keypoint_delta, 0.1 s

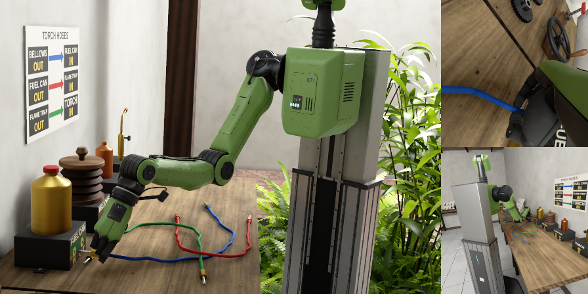R -244 534 1199, -35 91 21, -12 18 -98, 0, tips 16 36 106, 18 57 108, 7 45 62, -10 43 55. Base. Camera 558, 1 21 98, 100 -6 0

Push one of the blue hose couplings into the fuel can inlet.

R492499496509502503509501512t502507496i501494497m500500501r500499501 B500500500
